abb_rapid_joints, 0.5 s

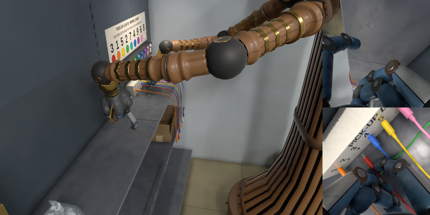R joints 36 53 -79 84 33 -75 -137, 859 -167 1026, 45 0 -89, -89 -1 -45, 0, tips 0 28 137, 9 -1 177, 0 -24 93, -12 0 179. L joints 51 80 -97 66 107 -74 -111, 795 376 1103, 0 -40 -92, 53 78 -34, 0, tips 0 -30 136, 54 0 178, 0 23 85, -54 0 179. Torso joints 553. Base. Camera 399 1190 1641, 24 -84 -48, -97 -24 -5
T_ROB_R: MoveAbsJ [36.3,52.9,-78.6,84.2,33.3,-75.2,-136.6], vmax, fine, tool0;
T_ROB_R: g_MoveTo 0.0;
T_ROB_R: Set_thumb [0.0,27.5,136.9];
T_ROB_R: Set_index [8.6,-1.0,177.2];
T_ROB_R: Set_middle [0.0,-24.1,92.5];
T_ROB_R: Set_ring [-12.2,-0.2,179.1];
T_ROB_L: MoveAbsJ [51.3,80.1,-97.3,66.0,107.0,-73.7,-111.3], vmax, fine, tool0;
T_ROB_L: g_MoveTo 0.0;
T_ROB_L: Set_thumb [0.0,-29.7,135.8];
T_ROB_L: Set_index [54.2,-0.4,178.4];
T_ROB_L: Set_middle [0.4,23.0,85.4];
T_ROB_L: Set_ring [-54.3,0.1,178.7];
Set_torso [552.5];
Set_base [0.0,0.0,0.0];

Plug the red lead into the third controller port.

T_ROB_R: MoveAbsJ [33.9,54.5,-77.3,80.0,36.2,-75.4,-138.6], vmax, fine, tool0;
T_ROB_R: Set_thumb [0.0,33.5,124.4];
T_ROB_R: Set_index [-5.3,-0.8,168.7];
T_ROB_R: Set_middle [0.0,-22.5,103.3];
T_ROB_R: Set_ring [-0.3,-0.7,172.5];
T_ROB_L: MoveAbsJ [51.4,80.1,-97.3,66.1,107.0,-73.7,-111.3], vmax, fine, tool0;
T_ROB_L: Set_thumb [0.0,-33.6,126.7];
T_ROB_L: Set_index [53.9,-0.3,178.1];
T_ROB_L: Set_middle [0.4,22.7,90.5];
T_ROB_L: Set_ring [-54.2,0.1,178.4];
